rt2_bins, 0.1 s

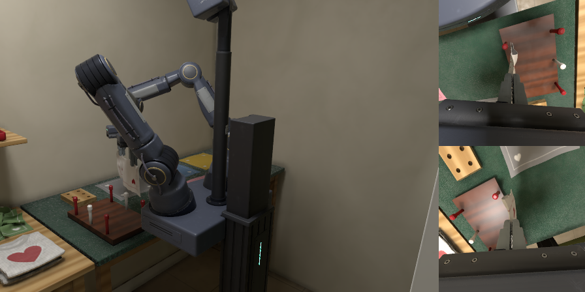R 448 76 257, 0 0 -100, -35 -94 0, 2. L 301 126 257, 0 0 -100, 34 94 0, 2. Base. Camera -712 883 680, 59 -76 -27, -78 -62 4

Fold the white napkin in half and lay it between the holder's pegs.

0 130 139 128 128 129 135 254 127 135 128 128 128 136 255 128 128 128
